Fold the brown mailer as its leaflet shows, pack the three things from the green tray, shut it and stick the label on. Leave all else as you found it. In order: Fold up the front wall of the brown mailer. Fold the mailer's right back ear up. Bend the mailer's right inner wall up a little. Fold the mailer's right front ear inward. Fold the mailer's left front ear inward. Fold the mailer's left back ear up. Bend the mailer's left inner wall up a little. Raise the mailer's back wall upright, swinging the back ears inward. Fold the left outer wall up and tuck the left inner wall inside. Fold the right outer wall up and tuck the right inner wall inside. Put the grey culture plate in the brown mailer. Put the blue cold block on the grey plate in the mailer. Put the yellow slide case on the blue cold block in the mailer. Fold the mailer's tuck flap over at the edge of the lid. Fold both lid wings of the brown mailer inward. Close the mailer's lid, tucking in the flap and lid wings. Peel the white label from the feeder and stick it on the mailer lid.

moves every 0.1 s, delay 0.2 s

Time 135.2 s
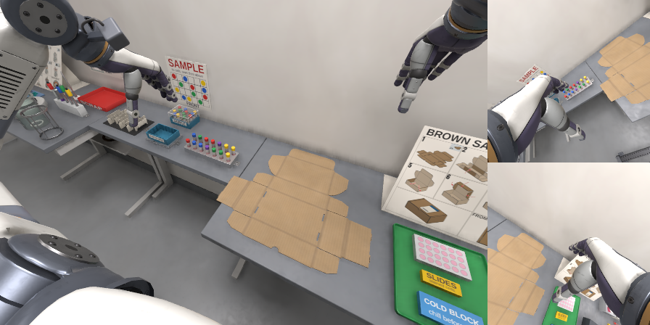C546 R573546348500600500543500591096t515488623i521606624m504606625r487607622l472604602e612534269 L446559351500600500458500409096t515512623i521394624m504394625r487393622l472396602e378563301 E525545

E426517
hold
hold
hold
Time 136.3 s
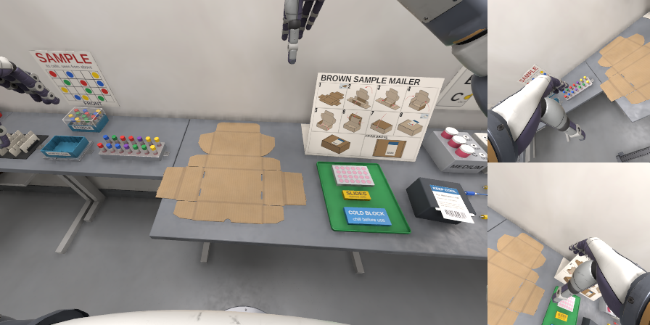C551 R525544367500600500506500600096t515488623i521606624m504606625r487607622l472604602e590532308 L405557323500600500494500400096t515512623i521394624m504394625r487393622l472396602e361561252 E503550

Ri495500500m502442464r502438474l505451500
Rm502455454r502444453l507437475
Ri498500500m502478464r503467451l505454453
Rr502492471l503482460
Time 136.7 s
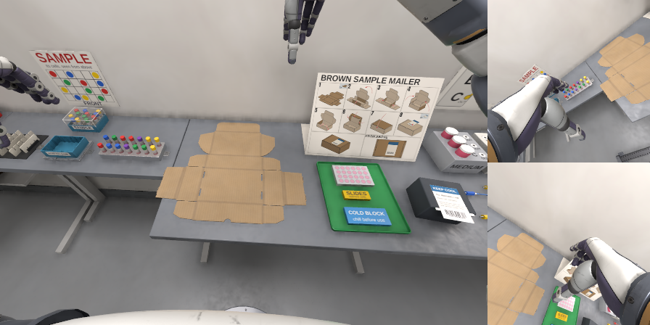C551 R525544367500600500506500600074t515488623i516605624m505549594r488547599l476556603e590532308 L405557323500600500494500400096t515512623i521394624m504394625r487393622l472396602e361561252 E503550

Rm500498493l500499479
Rm500500495l501500496
Rr500501496l501501496 Lt500501500i500499500
Lt500506498i500493497m500496498r500499499
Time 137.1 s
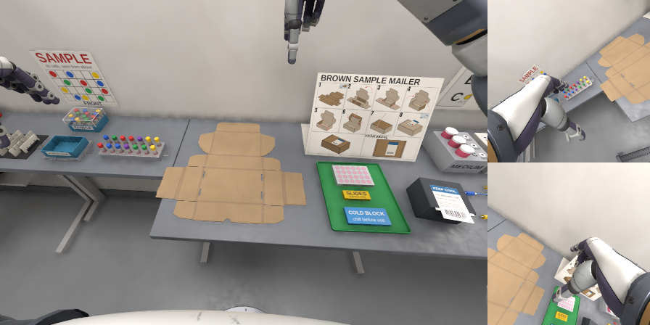C551 R525544367500600500506500600072t515488623i516605624m506544576r490539570l478538562e590532308 L405557323500600500494500400096t515512623i521394624m504394625r487393622l472396602e361561252 E503550

Rr500500498l500500498 Lt500514493i500484491m500489494r500492496l500496497
Rr500500499l500500499 Lt502520487i500478485m500481487r500484490l499489492
Lt502519486i500481486m500481486r500482487l499485488
Lt499511490r500488490l498484486
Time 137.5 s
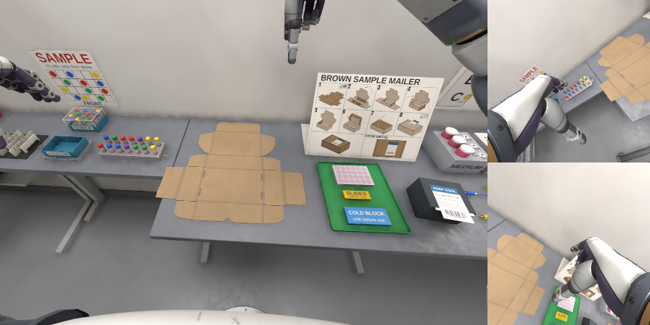C551 R525544367500600500506500600072t515488623i516605624m506544574r490540567l479539560e590532308 L405557323500600500494500400096t516524617i521381618m504384620r487386618l472393601e361561252 E503550

Lt499504495i500495494m500493494r500493494
Lt499501497r500494495
Ll499496495
hold
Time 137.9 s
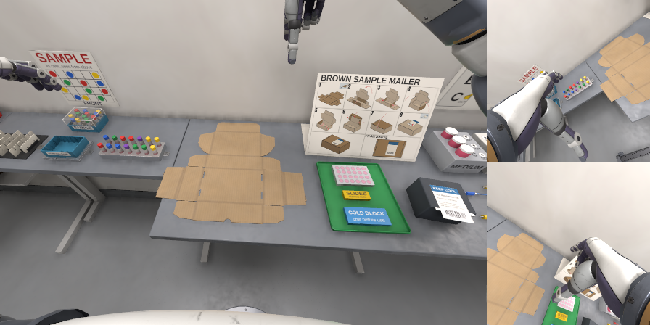C551 R525544367500600500506500600072t515488623i516605624m506544574r490540567l479539559e590532308 L405557323500600500494500400096t516536607i521371608m504370609r487372607l470378587e361561252 E503550

R498502500500500502500
R494504501499500504500
R488507502499501508500
R483510502498501512500e500508502
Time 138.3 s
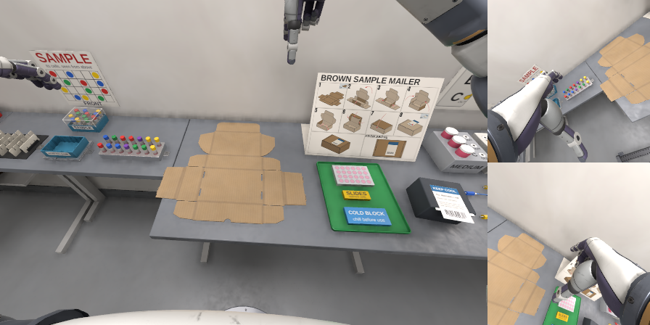C551 R524545367498600499506501600072t515488623i516605624m506544574r490540567l479539559e590533309 L405557323500600500494500400096t516536606i521370607m504370608r487369604l470376585e361561252 E503550

R478512502497502516500e501511502
R474514502495503520500e501513502
R468515501493504524500e500517503
R465515501491505528500e501522503
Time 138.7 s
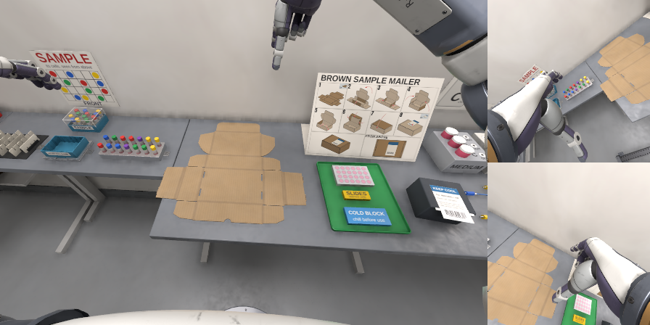C551 R514549368477597496508506599072t515488623i516605624m506544574r490540567l479539559e590537310 L405557323500600500494500400096t516536606i521370607m504370608r487369604l470376585e361561252 E503550

R462513500489507532500e501524503
R460511498486509535500e501526502
R459507497482510538500e501529501
R460503497478511541500e501532500
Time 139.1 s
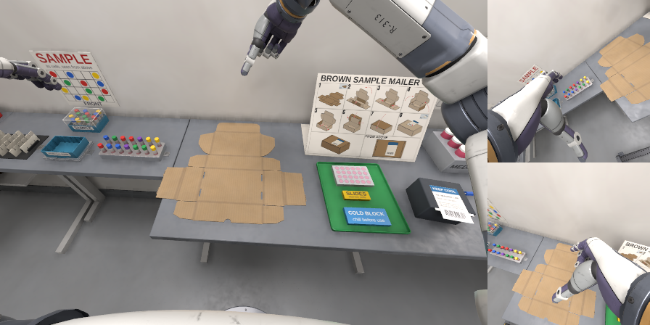C551 R498554368439578487511525596072t515488623i516605624m506544574r490540567l479539559e590546311 L405557323500600500494500400096t516536606i521370607m504370608r487369604l470376585e361561252 E503550

R464499499474513543500e501534499
R469495501470515545500e500536498
R475492504466515547500e501537496
R481489506463514548500e500536495
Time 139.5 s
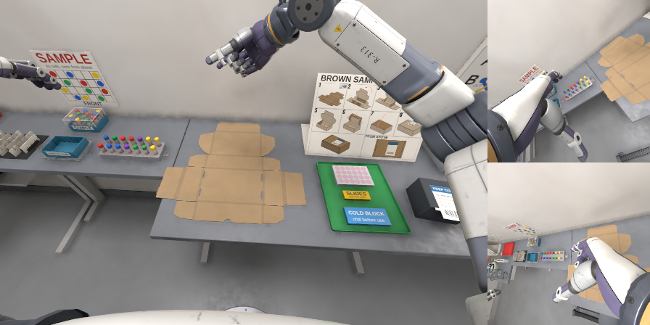C551 R482552367405526483502560580072t515488623i516605624m506544574r490540567l479539559e590558311 L405557323500600500494500400096t516536606i521370607m504370608r487369604l470376585e361561252 E503550

R486488507462513548500e499538493
R490487506463511546500e497535493
R492488502467508544500e495533493
R494488497471505542500e494531492
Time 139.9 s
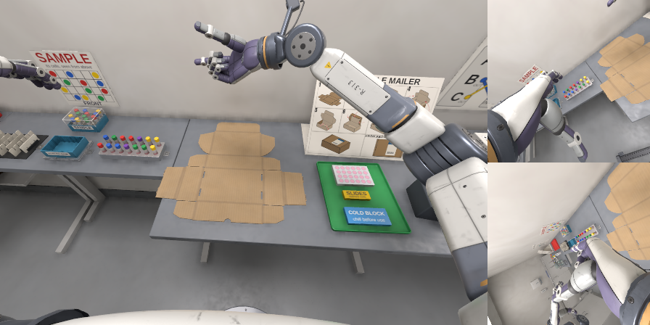C551 R476544370409459504465582545072t515488623i516605624m506544574r490540567l479539559e589572309 L405557323500600500494500400096t516536606i521370607m504370608r487369604l470376585e361561252 E503550

R496490492471503543500e492531492
R500493491469502544500e489534490
R505499492466501545500e486539487
R511506494463501548500e482543484
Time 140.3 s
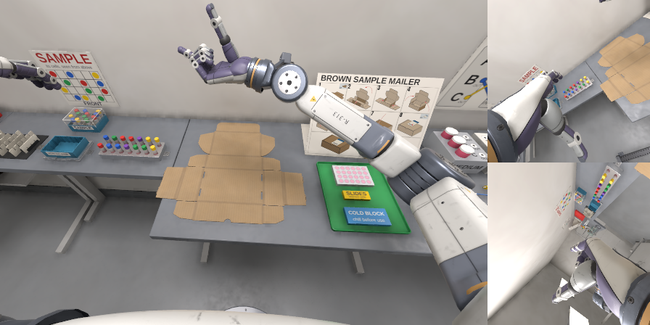C551 R476539369445424534423562516072t515488623i516605624m506544574r490540567l479539559e586584306 L405557323500600500494500400096t516536606i521370607m504370608r487369604l470376585e361561252 E503550

R517517497460501549500e480545480
R521528499459501549500e479546476
R524538499458502548500e478544473
R525548498457504547500e478542471
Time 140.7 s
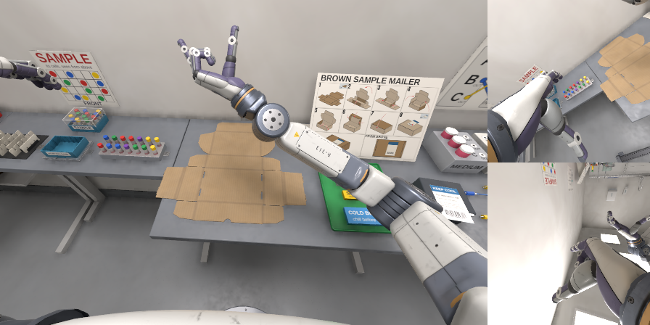C551 R484545370496435575400505499072t515488623i516605624m506544574r490540567l479539559e580601298 L405557323500600500494500400096t516536606i521370607m504370608r487369604l470376585e361561252 E503550

R524556494457506545500e478539469
R521561489458507543500e479535468
R517565483460508540500e479531467
R515567477461510537500e480528467
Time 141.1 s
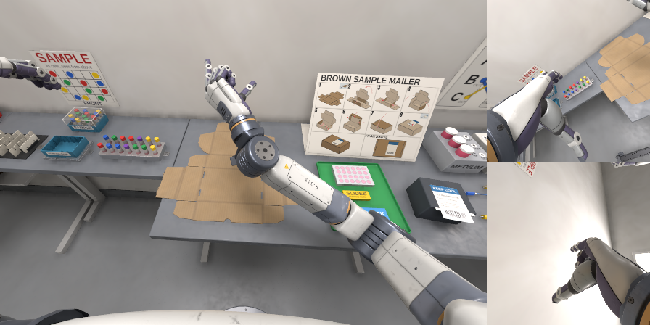C551 R494569369525495597416449519072t515488623i516605624m506544574r490540567l479539559e572616286 L405557323500600500494500400096t516536606i521370607m504370608r487369604l470376585e361561252 E503550

R512566471463511533500e481525467
R508563466464511531500e481522467
R505558462466512527500e482518468
R503552460468512523500e483515471
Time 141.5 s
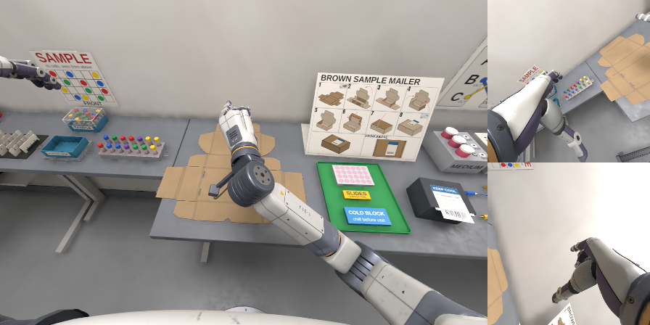C551 R499597357525555580450437559072t515488623i516605624m506544574r490540567l479539559e565626273 L405557323500600500494500400096t516536606i521370607m504370608r487369604l470376585e361561252 E503550

R502546459470511520500e485513473
R501540459473511518500e486511474
R500533460475510515500e487509476
R499527463478509512500e488507480
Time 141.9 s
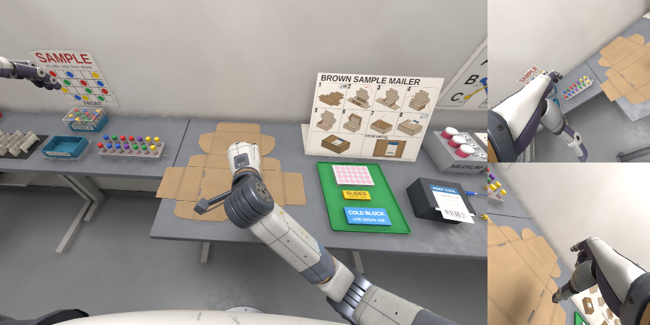C551 R500617340513587547478456587072t515488623i516605624m506544574r490540567l479539559e559632262 L405557323500600500494500400096t516536606i521370607m504370608r487369604l470376585e361561252 E503550

R499522467481507509500e490505483
R499517473485506507500e492504486
R499512478488505506500e494503489
R500509483491504504500e495502492
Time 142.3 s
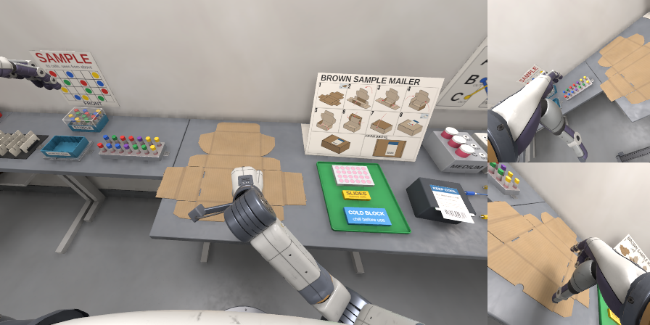C551 R499627325503598521493479597072t515488623i516605624m506544574r490540567l479539559e555634254 L405557323500600500494500400096t516536606i521370607m504370608r487369604l470376585e361561252 E503550

R500505490494503502500e497501495
R500503495
hold
hold
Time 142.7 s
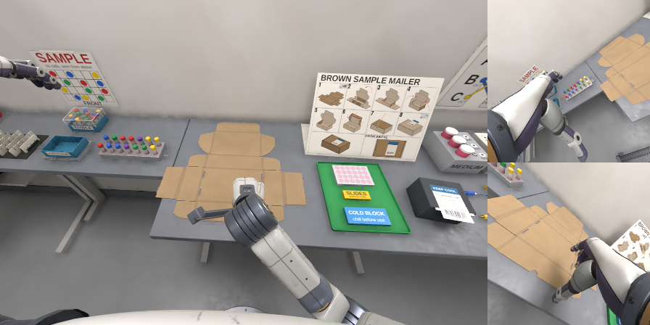C551 R499630320500599512498488599072t515488623i516605624m506544574r490540567l479539559e554635252 L405557323500600500494500400096t516536606i521370607m504370608r487369604l470376585e361561252 E503550

hold
R500502501t500501500i500499500 L512516507500508500500
R500504501t500507502i500493502m500500499r500500499 L524532514500516500500
R500506500t500504501i500496501m501500500 L532542518500521500500
R500506500t500510502i500490502m500500499 L531540518500521500500
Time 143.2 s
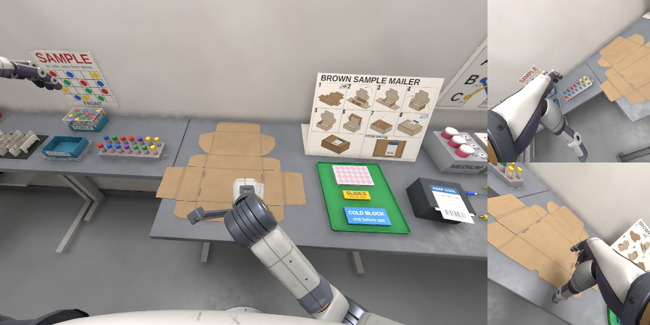C551 R499630320500599512498488599071t515489623i516604624m506544574r490540567l479539559e554635251 L408561325500600500487500401096t516536606i521370607m504370608r487369604l470376585e361563252 E503550

R500505500t500512502i500488502m500500497r500500497l500500498 L527534515500519500500e497487497
R500504500t500503501i499497501m500500501r499500500l500500501 L521528512501515499500e499483499
R500503500t500497499i500504499r500500501l500500501 L518524510501512499500e503509510
R500503500t500496499i500503499m500500502 L521526512500513499500e507533521
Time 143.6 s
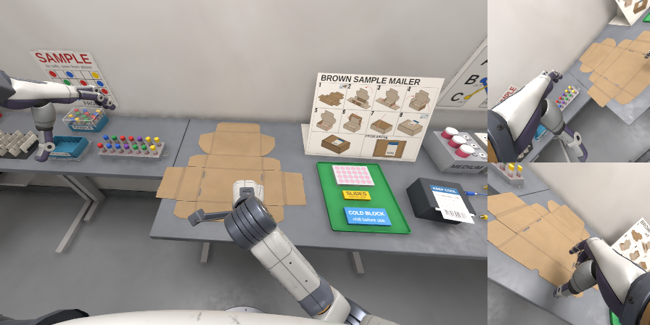C551 R499632320500599512498488599053t515500626i516592627m506544572r490540565l479539558e555635250 L419575331499600499461499408096t516536606i521370607m504370608r487369604l470376585e360558251 E503550

R500505501t500508501i500491501m500500499r500500499l500500499 L527532516500517500500e514546532
R500506501t500502499i500497499m499500500r499500500l501500500 L530539518500520500500
R501506500t500502499m500500501r499500500 L532541518500521500500
R500505499i500502499m500500501r500500501l500500501 L532541517500522500500
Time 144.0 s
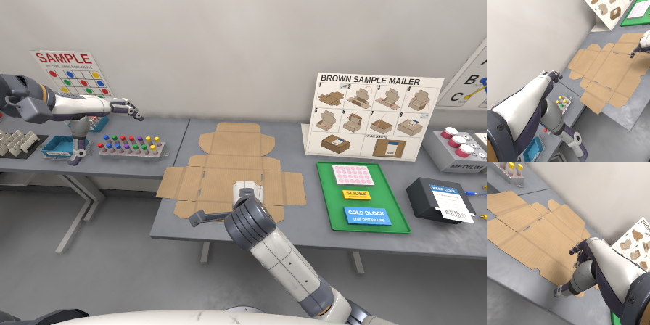C551 R499634320500599512498488599053t515500626i515591627m506544574r490540566l479539559e556635249 L429587336500600500443500418096t516536606i521370607m504370608r487369604l470376585e365573262 E503550

R500505500t500502500i500499500 L532541518501522500500
R500506500t500508501i500491501m500500499r500500499l500500499 L532542518501521500500
R500506501t500503500i500498499m500500499r500501500l501500500 L532542518500521500500
R500506500t500503497i500497494m500499500r500501500 L532541518500521500500
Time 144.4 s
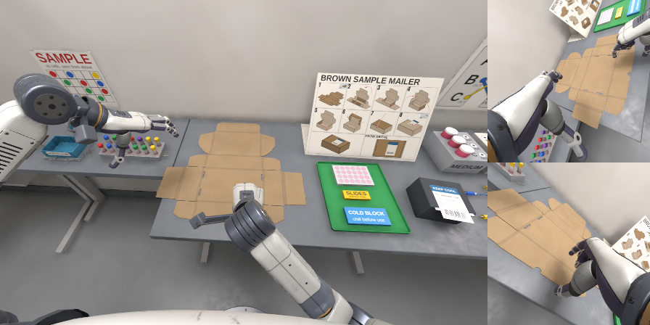C551 R499636320500599512498488599052t515501625i515591626m506544574r490540566l478539560e557635248 L441603343500600500422500438096t516536606i521370607m504370608r487369604l470376585e375587273 E503550

R500506500t500501495i500499492m500500501r500500501 L532541518500522499500
R500506500t500504492i500497492 L532541517501521499500
R500505500i500497493 L532541517501521500500
R500505500500499501500t500505491i500496492 L531541518501521500500
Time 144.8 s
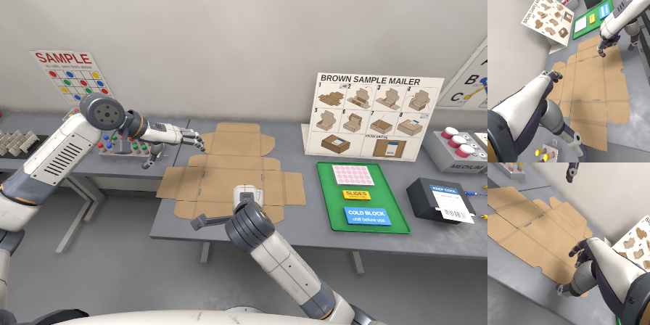C551 R499638320500599512498488599043t516506621i515585619m506543574r490540566l479539560e557635247 L454620350500600499407500464096t516536606i521370607m504370608r487369604l470376585e387597283 E503550

R501506500t500506495i500498500m500500499r500500499 L531541518500522500500
R501506500t500509497i500493499m500500498r500500498l500500498 L526533514500518500500
R500506500t500504494i500496495m500500499r500500499l499500500 L515519508501510500500
R499504500t500505499i501493496m500500499r500500499l500500499 L504505503
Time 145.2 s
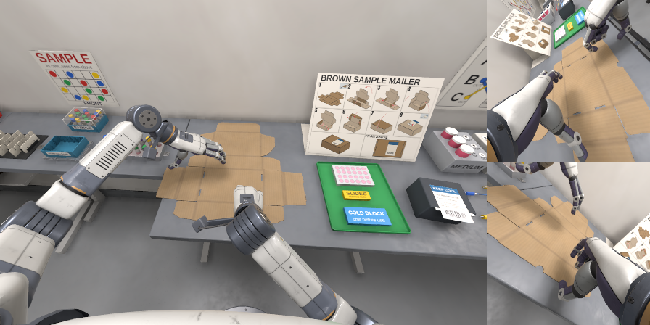C551 R499641320499599512497488599035t516513613i515582614m506544574r490540566l479539560e559636246 L466636357500600499400500492096t516536606i521370607m504370608r487369604l470376585e401602292 E503550

R499502499t501511498i502489496m500500497r500500497l500501498
Rt500498500i500502500m500500501r500500501l501500501
Rt500497497i499504498 L500500500
Ri499507498r500500502l500500502
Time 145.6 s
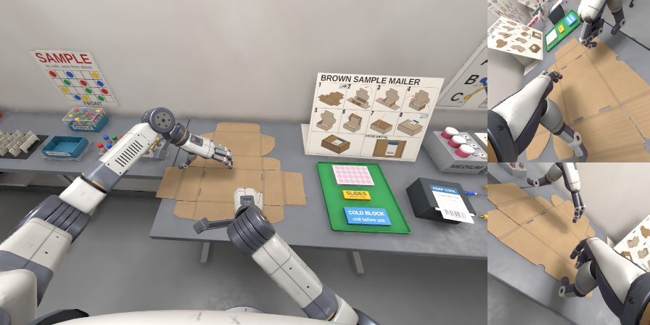C551 R499642320499599512497488599021t516522611i517571609m506544572r490540564l478540558e559636246 L469639359500600500400500497096t516536606i521370607m504370608r487369604l470376585e403602293 E503550

R500502500t500497497 L500502499
R494512500 L499518498
R489523501 L498536496
R490521501 L498540496
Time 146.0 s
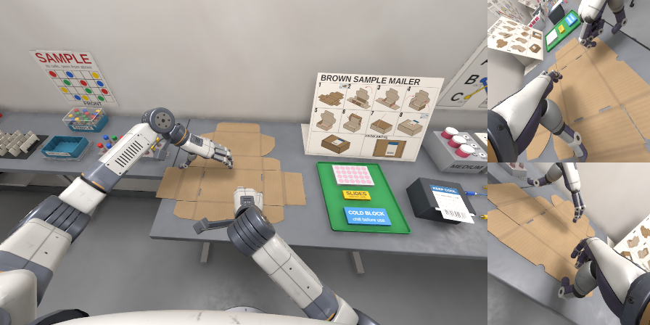C551 R499643320499599512497488599029t516516607i516577607m506544574r490540566l478539560e559636245 L469639359500600500400500497096t516536606i521370607m504370608r487369604l470376585e402603293 E503550

L499528498
L500519500
L500517500
L500512500
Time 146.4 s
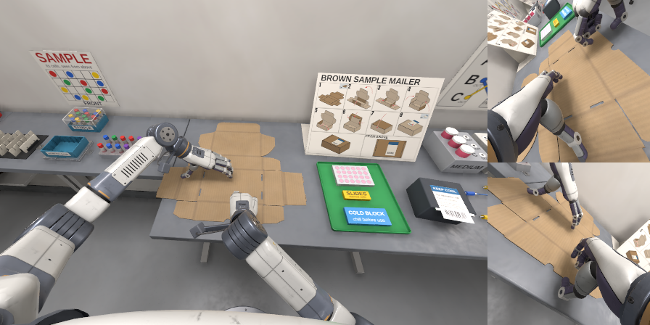C551 R496649320499599512497488599030t516516607i516577607m506544574r490540566l478539560e559636244 L468652357500600500400500497096t516536606i521370607m504370608r487369604l470376585e404607290 E503550

hold
hold
L500504500t500500501
hold
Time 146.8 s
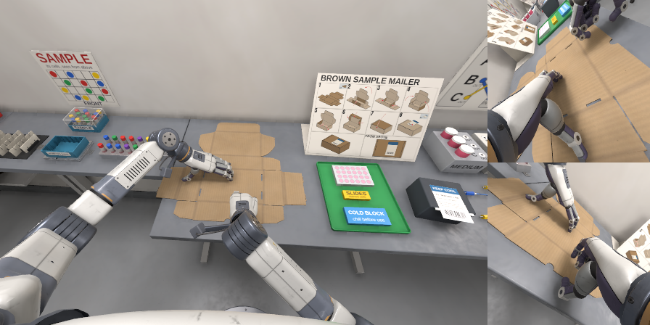C551 R496649321499599512497488599030t516516607i516577607m506544574r490540566l478539560e559636244 L468655358501600501400501497096t515537606i521370607m504369607r487369604l470376585e404608290 E503550

Lt499500501m500501502
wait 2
R500501502 Lm499502502
hold
Lt499499501
Lm499502502
hold
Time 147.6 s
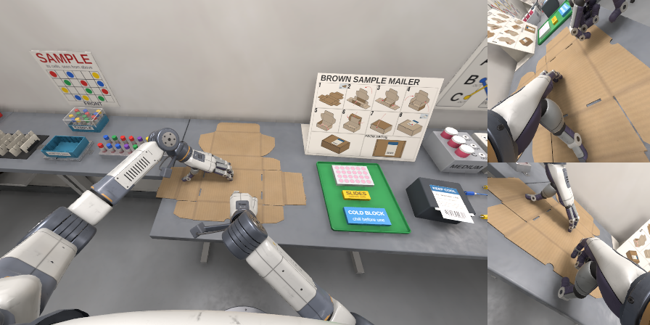C551 R496649321499599512497488599030t516516607i516577607m506544574r490540566l478539560e559636244 L468655358501600501400501497096t515537606i521370607m504369608r487369604l470376585e404608290 E503550

R500503501 L500506500
R500509503 L500510500
R500514504 L500512500
R501516505 L500512499m499503503
R501514506
R501509508e503500505
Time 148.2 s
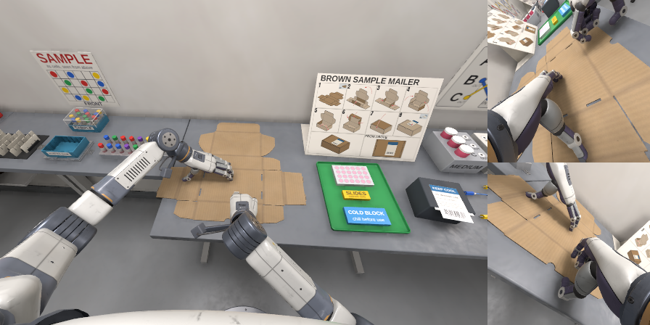C550 R496652322499599512497487599030t516516607i516577607m506544574r490540566l478539560e559636244 L468655359502600501400502497096t515537606i521370607m505369607r487369604l470376585e405608290 E503550

R500504509
R500502508 L500512500
R501499506 Lm498503504
R501494505 Lt499498502
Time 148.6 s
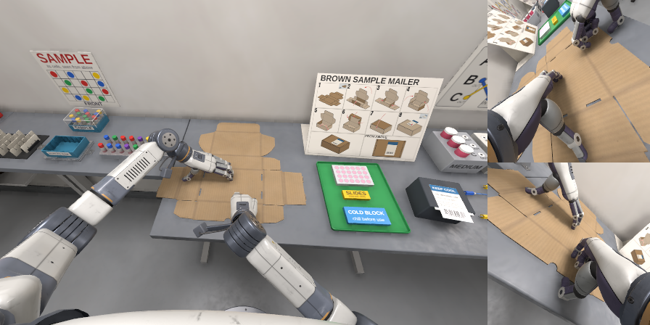C550 R496655324499599512497488599030t516516607i516577607m506544574r490540566l478539560e560636246 L468655358502600502400502497096t515537606i521370607m504369607r487369604l470376585e404608290 E503550

R501488505
R500485506t500501500
R500485507
R500486508
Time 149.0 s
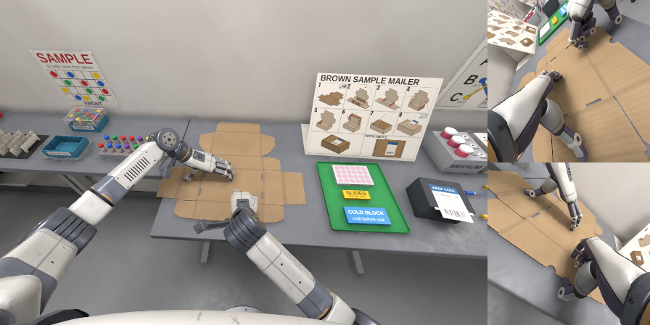C550 R496652325499599513497487599030t516516607i516577607m506544574r490540566l478539560e559636247 L468655359502600502400502497096t516537606i521370607m505369608r487369604l470376585e404608290 E503550

R500487510 Lm498504503
R501488511
R501489512e498496515
R500490513e501495518 Lt498497502m497504504
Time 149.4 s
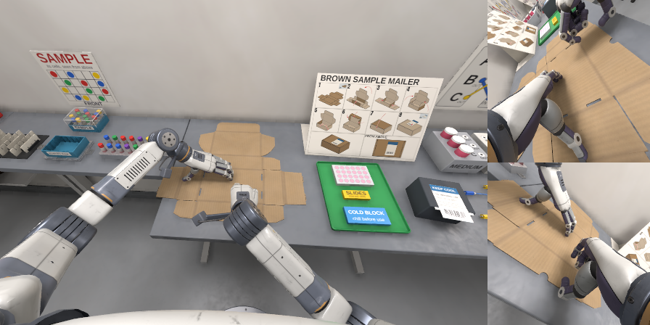C550 R496646328499599513497487599029t516516607i516577607m506544574r490540566l478539560e557635251 L468655359502600502400502497096t516537606i521370607m504369608r487369604l470376585e404608290 E503550

R500493512e502495517
R500497508 Lt498497503
hold
hold
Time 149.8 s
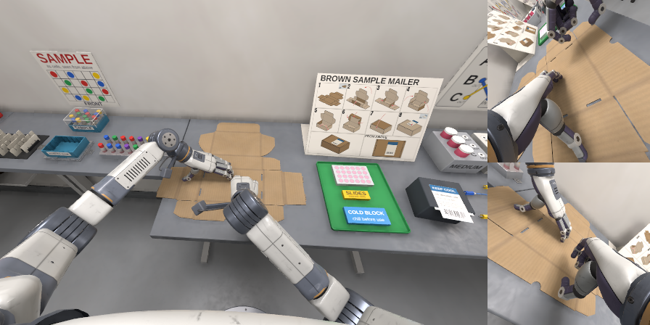C550 R496642332499599512497487599029t516516607i516577607m506544574r490540566l478539560e557634257 L468655358502600502400502497096t515537605i521370607m504369608r487369604l470376585e405608290 E503550

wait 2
R501502503
R501502504
hold
R500502503
Lt498496503
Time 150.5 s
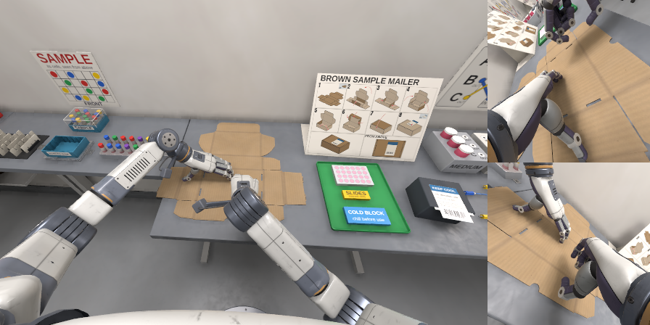C550 R497642332499599513497487599029t516516607i516577607m506544574r490540566l478539560e558634257 L468655359502600502400502497096t515537606i521370607m504369608r487369604l470376585e404608290 E503550

hold
R500501501
R499497494
R499495485
R498506478
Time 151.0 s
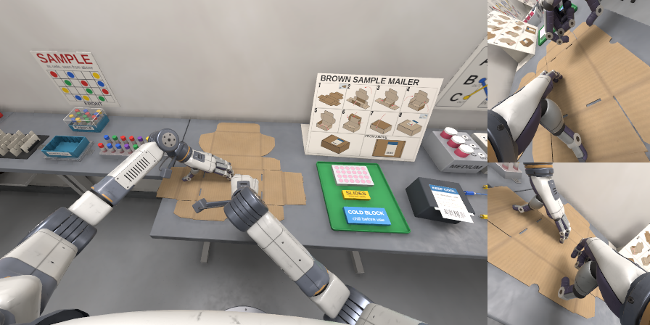C550 R496642331499599513497487599029t516516607i516577607m506544574r490540566l478539560e558634256 L468655358502600502400502497096t515537605i521370607m504369608r487369604l470376585e404608290 E503550

R498523476 Lm497505504
R499530485
R500527496
R501523504
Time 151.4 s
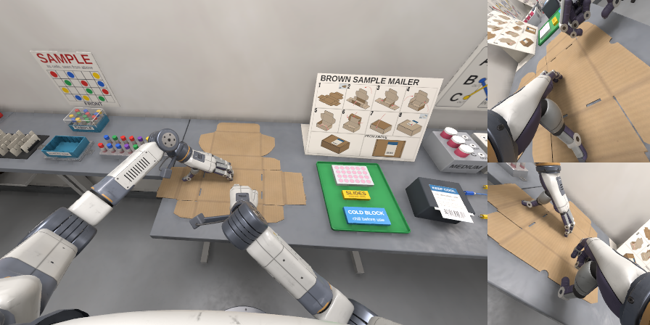C550 R496647323499599513497487599029t516516607i516577607m506544574r490540566l478539560e560635248 L468655359502600502400502497096t515537605i521370607m504369608r487369604l470376585e404608290 E503550

R501522505
R500515506
R500507508
R500503508
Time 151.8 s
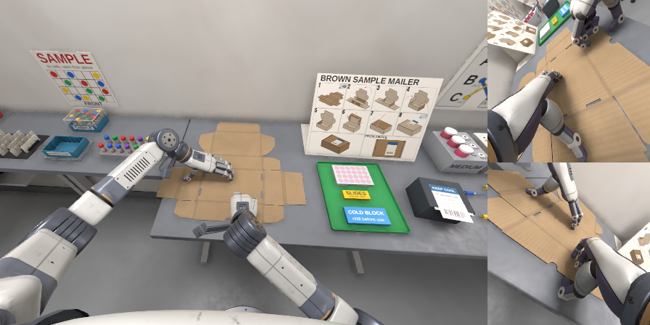C550 R496655323499599513497487599029t516516607i516577607m506544574r490540566l478539560e561636246 L468655358502600502400502497096t515537605i521370607m504369608r487369604l470376585e404608290 E503550

R501503508e502499506
R501498506t500499500 Lm498505504
R501492505
R500487506 Lt499496504
